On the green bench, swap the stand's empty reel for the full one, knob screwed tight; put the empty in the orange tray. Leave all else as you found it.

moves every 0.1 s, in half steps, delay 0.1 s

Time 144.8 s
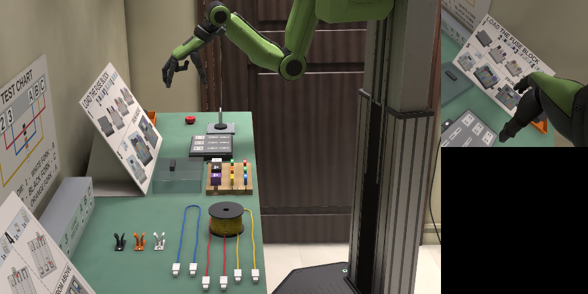C522 R471630695500600500401500483095t515492624i524602626m506602626r490540566e551624720

R499500496 B500500537
B500500546
R500500498500500500500 B500500554
B500500562
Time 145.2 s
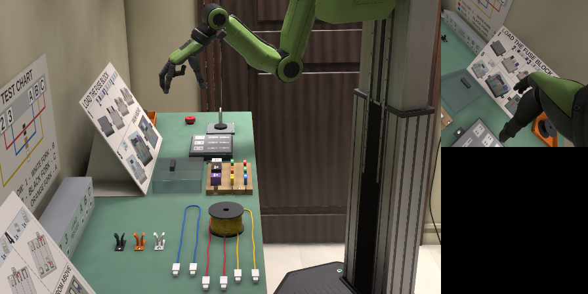C522 R470630678500600500405500470095t515492624i524602626m506602626r490540566e546624713

B500500568
R501500498 B500500574
B500500577
B500500579
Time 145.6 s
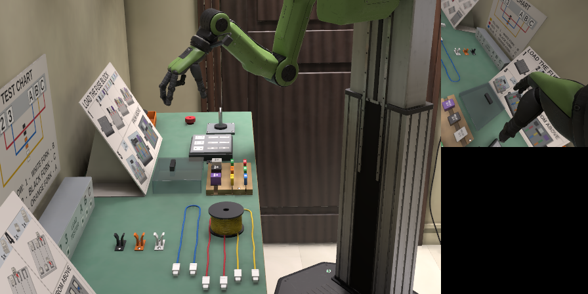C522 R475630650500600500413500450095t515492624i524602626m506602626r490540566e542624700

B500500580
B500500580
B500500577
B500500574
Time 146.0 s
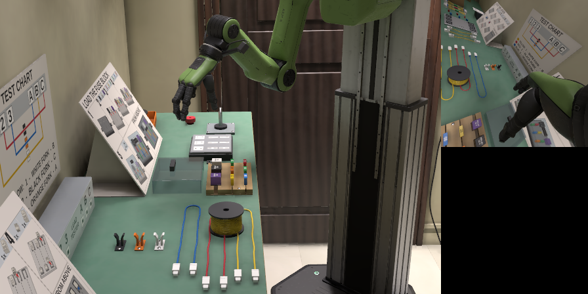C522 R486630621500600500428500431095t515492624i524602626m506602626r490540566e539624686

B500500569
B500500563
B500500554
B500500546
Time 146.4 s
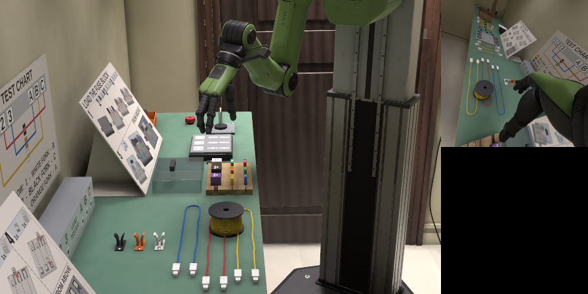C522 R500630600500600500442500418095t515492624i524602626m506602626r490540566e540624674

B500500537
R499500502 B500500527
B500500517
hold
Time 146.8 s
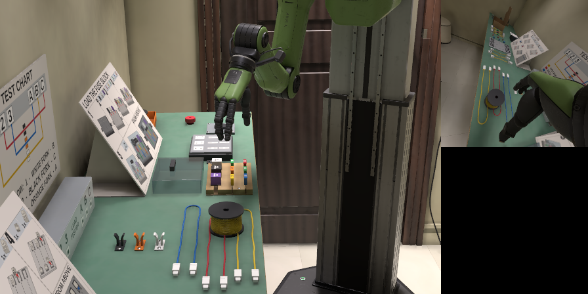C522 R507630592500600500449500414095t515492624i524602626m506602626r490540566e541624669

hold
hold
hold
R500502498
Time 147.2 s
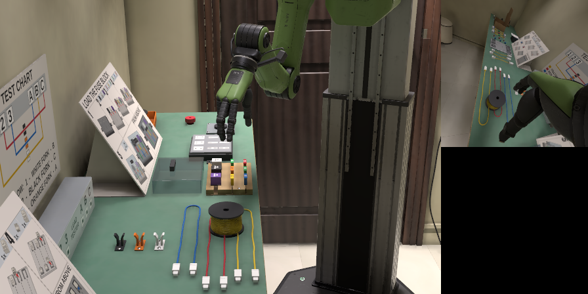C522 R508630592500600500450500414095t515492624i524602626m506602626r490540566e541624669

R497516488
R492534475500498500500
R487552462500496500500
R482566451500496500500
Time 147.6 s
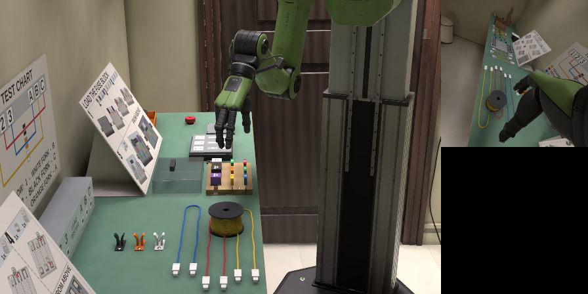C522 R506637587500600500451500413095t515492624i524602626m506602626r490540566e541624668

R480574445500496500500
R482578443498496500500
R482576445498496500500
R483568449498496500500
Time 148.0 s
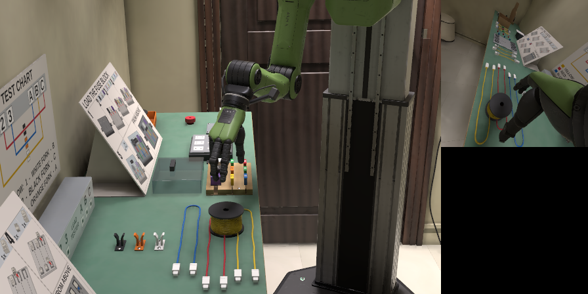C522 R502654575500600500453500412095t515492624i524602626m506602626r490540566e540623662

R486554458
R488540470
R494522485
hold
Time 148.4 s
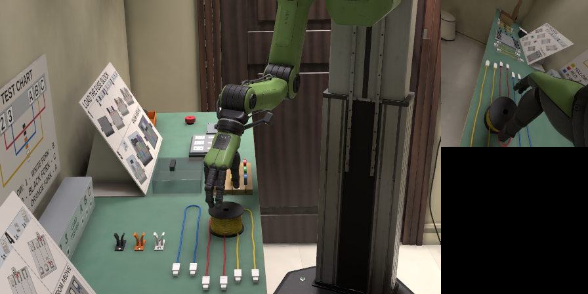C522 R500663569500600500454500411095t515492624i524602626m506602626r490540566e539621658

R500500500
hold
R498502500t500498500i500501500m500502500
R498516500
R500532502m500501500
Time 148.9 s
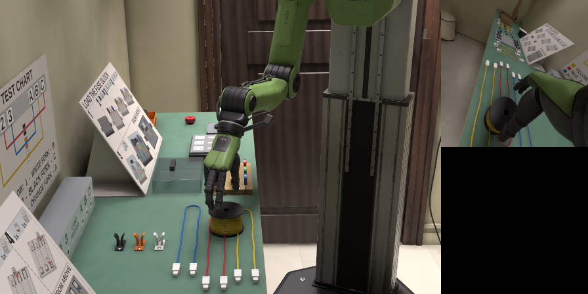C522 R500663568500600499454499411096t515491624i524603625m506603626r490540566e539621658

R500544502500498500500
R500550502
R500544502
R500532502500500500500
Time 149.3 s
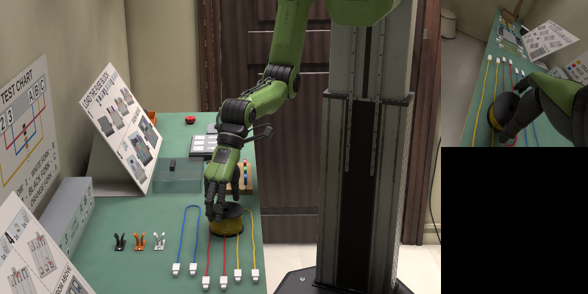C522 R500673569500600500455500411096t515490624i524603625m506603626r490540566e539621658

R500518500
hold
hold
hold
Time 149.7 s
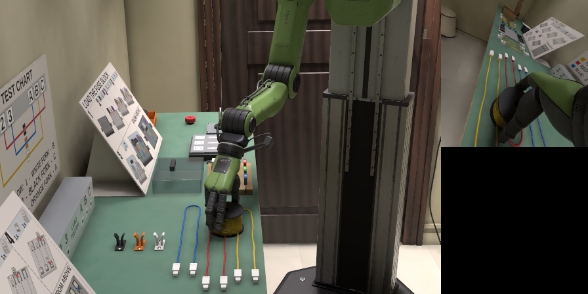C522 R500676569500600500455500411096t515490624i524603625m506603626r490540566e539621658

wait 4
Rt500507501i500496500m500496500
hold
Rt500504501i500496500m500496500
Rt500498500i500496500m500496500
Ri500496500m500496500
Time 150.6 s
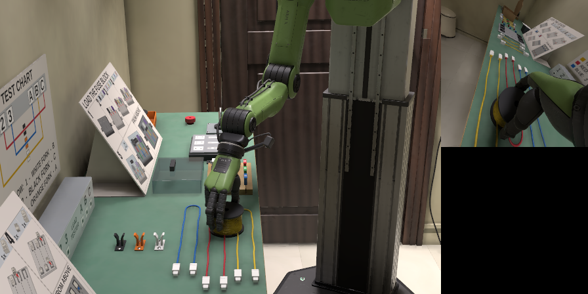C522 R500676569500600500455500411089t515495625i524598626m506599626r490540566e539621658

Ri500496500m500496500
Ri500496500m500496500
Ri500496500m500495500
Ri500496500m500495500
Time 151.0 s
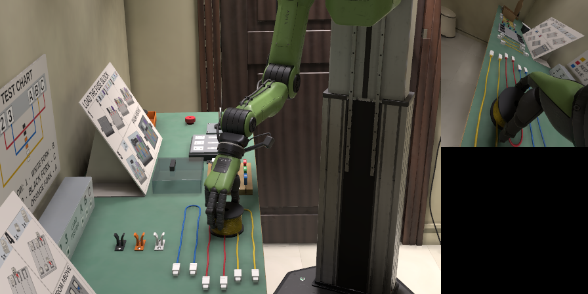C522 R500676569500600500455500411085t515492624i524591626m506593626r490540566e539621658

Ri500496500m500495500
Ri500496500m500495500
Ri500501500m500495500
Rm500495500
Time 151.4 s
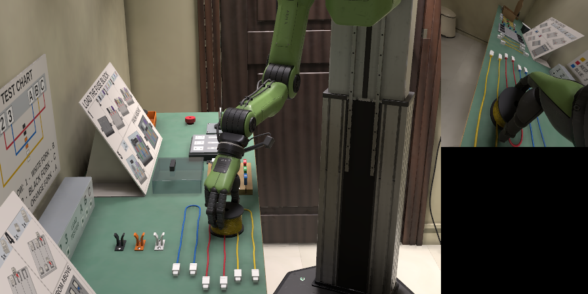C522 R500676569500600500455500411082t515492624i524590626m506586626r490540566e539621658

Ri499500500m500500499
Rt500509502i499495500m500497499r500500499
Rt500517503i499491500m500493499r500500497
Rt501522503i500489500m500490499
Rm500489499r500500497
R500488500i499490500m500488498r500500497
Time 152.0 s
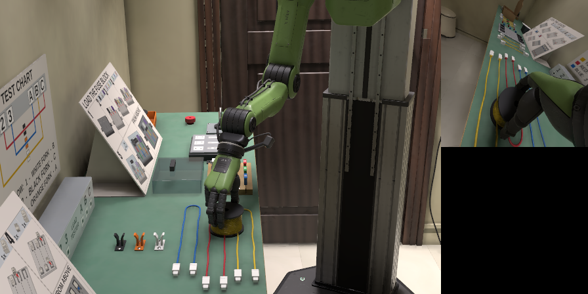C522 R500676569500600500455500411074t515497625i524587625m506586625r490540563e539621658

R500466500
R500440500i499490500r500500497
R500416500
R499404515500504500500t500517502r500501497
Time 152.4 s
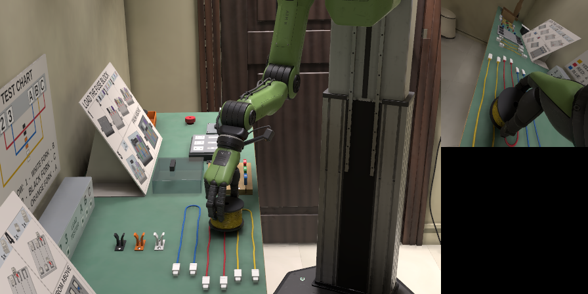C522 R500668569500600500455500411073t515498625i524586625m506585625r490540560e539621658

R496406536500508500500
R493430562500512500500
R490460585500518500500r500501498
R488484602500522500500
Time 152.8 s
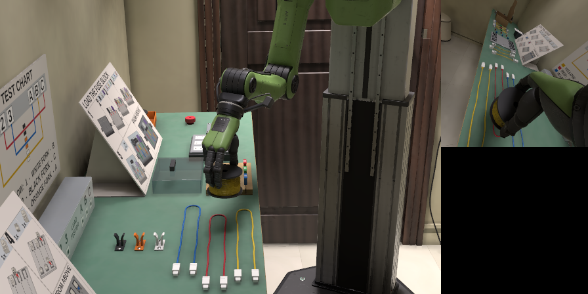C522 R498651579500600499449499414073t515498626i524586626m506585625r490541557e538623668

R487496606500524500500
R487498604502526500500
R487498604502526500500
R487498604500528500500
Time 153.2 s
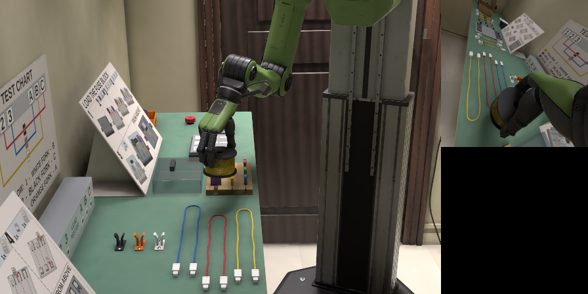C522 R495650601500600500434500425073t515498626i524586626m506585625r490542556e534625689

R487500606500528500500t499516501m500489498r500501500
R488498602502526500500
R488498592502526500500
R490498575500522500500
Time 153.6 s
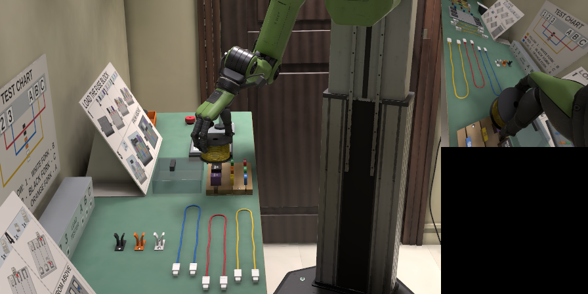C522 R493650623500600500420500440071t514499625i524585626m506584625r490543556e528619711

R493498555500516500500
R498498533502510500500
R499498515
hold
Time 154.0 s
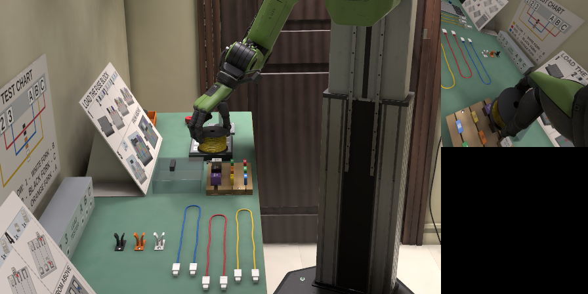C522 R491650634500600500414500449071t514499625i524585626m506584625r490543556e524614720

hold
hold
B500500495
B500500486
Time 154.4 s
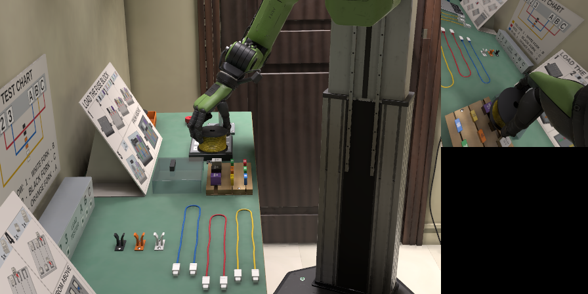C522 R491650634500600500414500449071t514499625i524585626m506584625r490543556e524614720

B500500474
R500498502 B499500464
Rt501515502 B499500455
R501496504 B499500446
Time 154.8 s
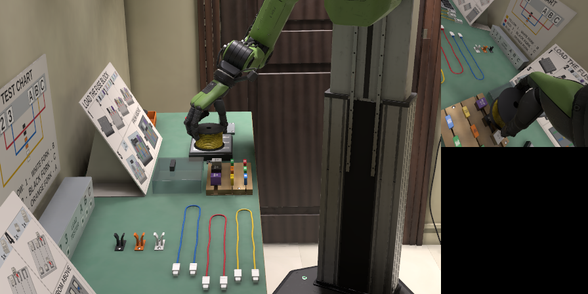C522 R487650646500600500409500458071t514499625i524585626m506584625r490543556e528614728

B499500438
B499500432
B499500427
B499500423
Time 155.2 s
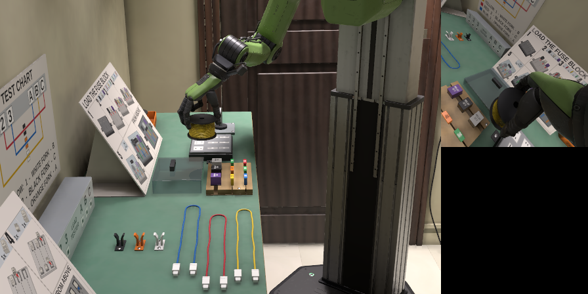C522 R482650666500600500403500475072t515498625i524585626m506584625r490543556e538614742

R502498501 B499500421
R502498501500500500500 B499500420
B499500419
B499500421
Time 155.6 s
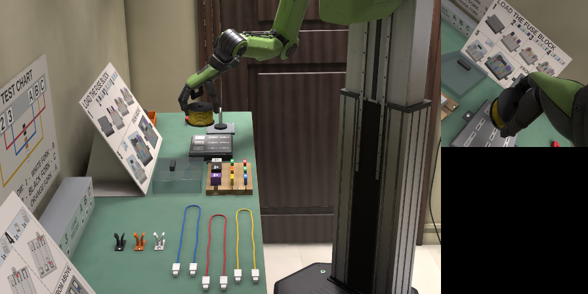C522 R482650695500600500400500498072t515498625i524585626m506584625r490543556e554614755

B499500424
B499500429
B499500436
R500498498 B499500443
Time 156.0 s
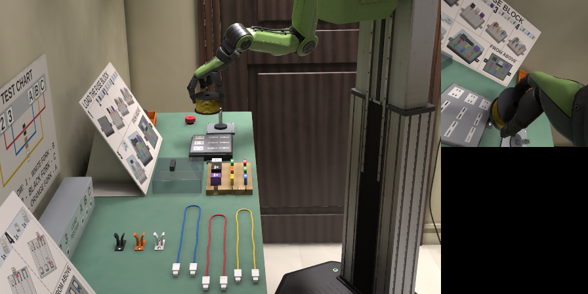C522 R488650722500600500402500521072t515498625i524585626m506584625r490543556e571614764

B499500450
B500500459
R500496498 B500500469
B500500480
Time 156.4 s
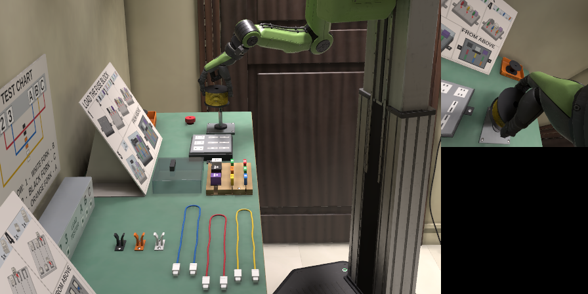C522 R494650737500600500406500534072t515498625i524585626m506584625r490543556e582614767

R499498496 B500500491
R499498496
hold
hold
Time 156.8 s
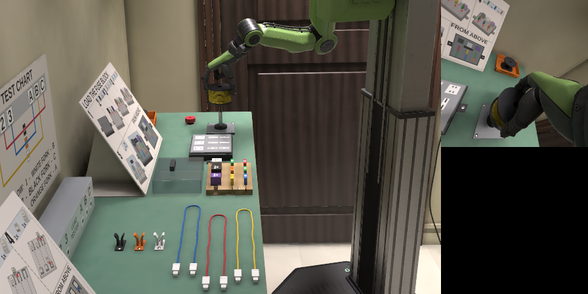C522 R495650740500600500407500537072t515498625i524585626m506584625r490543556e583614767

hold
R504510499500496500500
R506520501500494500500
R504516501
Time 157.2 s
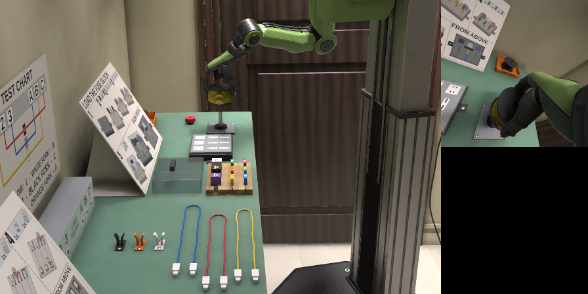C522 R495652740500600500406500535072t515498625i524585626m506584625r490543556e584614767

hold
hold
hold
R501500498
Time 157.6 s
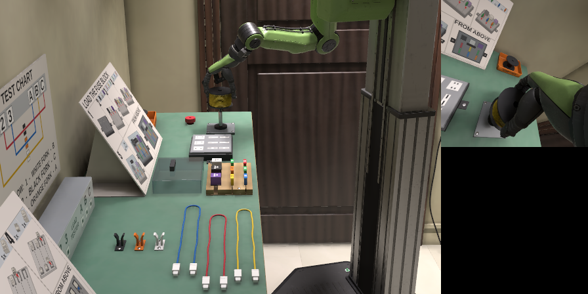C522 R496654740500600500406500534072t515498625i524585626m506584625r490543556e584614767

R501504498500498500500
R502506500
R502508500500498500500
R501508498
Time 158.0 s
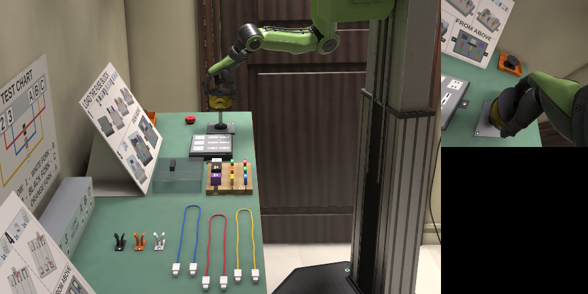C522 R496655740500600500406500533072t515498625i524585626m506584625r490543556e585614767

R501508498500496500500
R500508500
R500508500
R501508498498498500500
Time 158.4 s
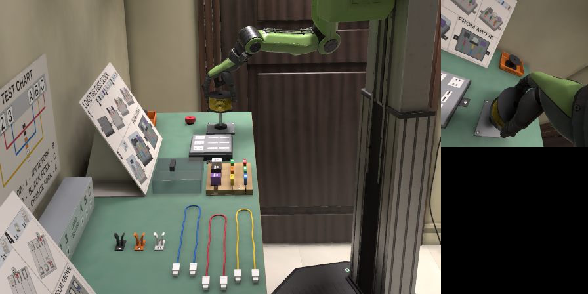C522 R496657740500600500405500531072t515498625i524585626m506584625r490543556e586614766

R501508498
R501508498500498500500t501515502m500490499
R500508500500496500500
R500504500
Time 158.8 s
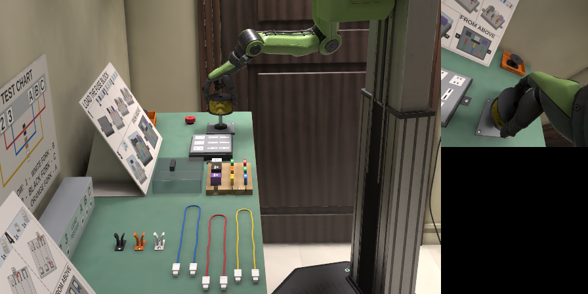C522 R496660740500600500404500529072t515498625i524585626m506584626r490543556e587614766

hold
R501498498
hold
hold
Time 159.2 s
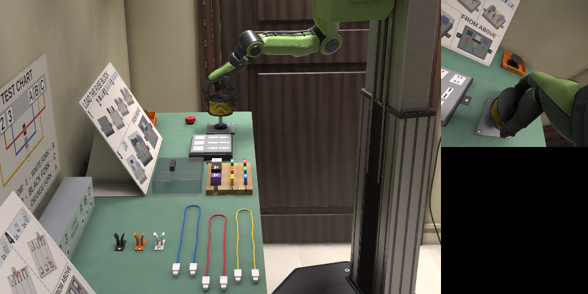C522 R496660740500600500404500529072t515498625i524585626m506584626r490543556e587614766

hold
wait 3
R501512498500496500500
R501528498500494500500
R502540500500492500500t499515502
